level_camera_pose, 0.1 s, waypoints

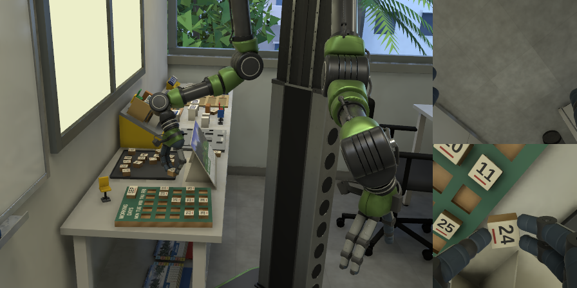R -139 632 1523, -1 100 1, -74 -1 67, 25, tips 0 -22 145, 12 20 147, -12 21 147. L 319 486 776, 0 100 0, 74 0 67, 126, tips 0 75 145, 12 -74 147, -12 -74 147. Base. Camera 720, 1 33 94, 100 -3 0
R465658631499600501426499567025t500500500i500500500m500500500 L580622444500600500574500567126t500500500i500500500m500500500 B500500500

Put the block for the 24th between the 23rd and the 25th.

R472658622500600500410500543011t500511496i500490497m500492497
